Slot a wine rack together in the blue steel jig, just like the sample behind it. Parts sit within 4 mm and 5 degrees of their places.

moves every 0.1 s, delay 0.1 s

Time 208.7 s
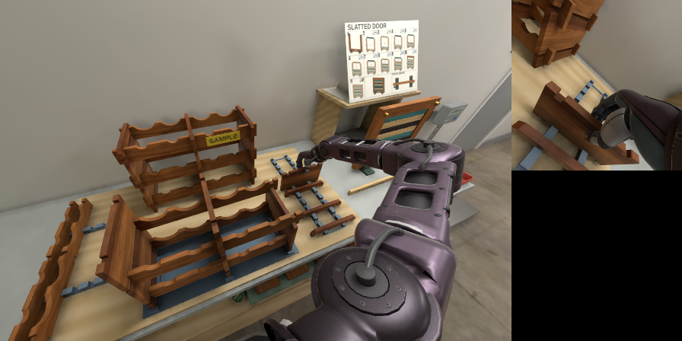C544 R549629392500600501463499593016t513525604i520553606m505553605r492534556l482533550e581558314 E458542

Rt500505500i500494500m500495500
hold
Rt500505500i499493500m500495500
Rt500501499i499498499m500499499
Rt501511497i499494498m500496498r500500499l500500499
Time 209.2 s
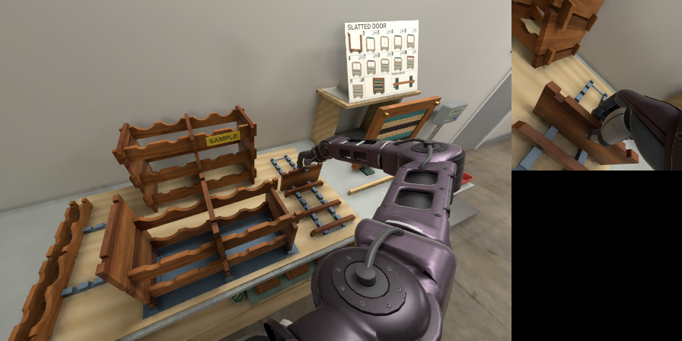C544 R549629392500600501463499593009t513527605i520549606m505549606r492534556l482533550e581558314 E458542

Rt502520492i498491496m500492496r500500497l501500498
Rt503525490i498488495m500490495
Rm499490495r500500497l501500498
Ri497487495m499489495l500500498
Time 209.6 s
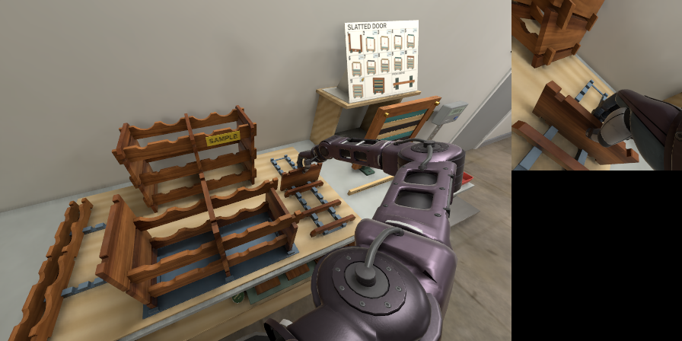C544 R549629392500600501463499593007t513529604i521548606m506549605r492534553l483533549e581558314 E458542

Rr500500498l500500498
Rr500500498l500500498
hold
Rr500500498l500501498
R499498499
R499490499
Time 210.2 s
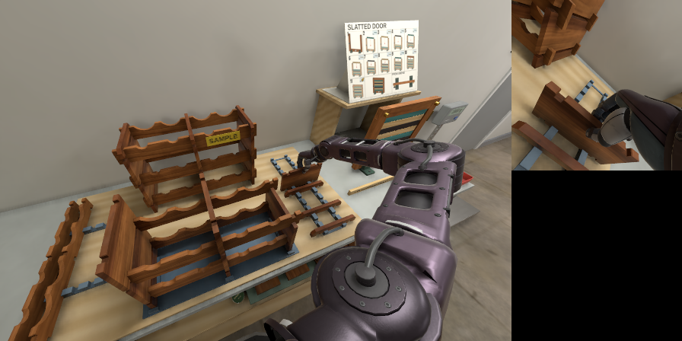C544 R549629392500600501463499593007t513529604i520548606m505548605r492533549l482534545e581558314 E458542

R499480499r500501499l500501498
R499467498
R499458498
R501449496500498500500r499501499
